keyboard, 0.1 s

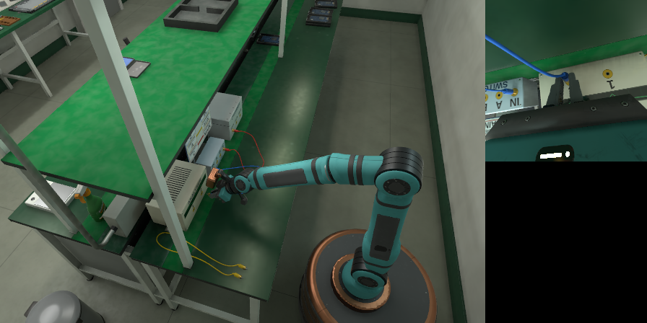R -160 1124 806, -69 70 22, -30 0 -95, 12. Camera 1177, -2 75 66, 100 3 0

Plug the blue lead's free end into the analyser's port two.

> a3 f1 x12
